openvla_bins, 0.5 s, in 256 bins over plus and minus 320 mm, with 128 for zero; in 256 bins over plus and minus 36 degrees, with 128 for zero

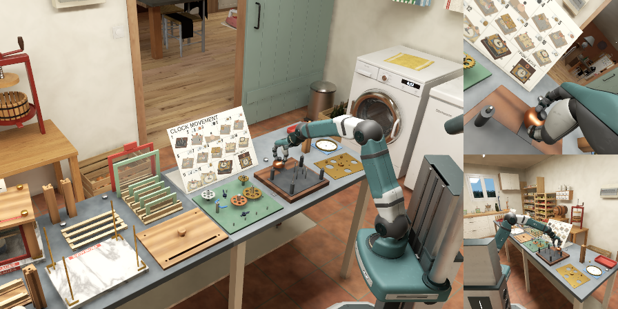R 228 24 2049, -3 84 54, -54 -47 70, 35, tips 15 24 124, 21 69 125, 11 79 127. Base. Camera 1186, 3 -85 -53

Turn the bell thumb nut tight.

115 121 138 127 124 126 77 128 128 128 128 128 128 128 128 128 128 128 126
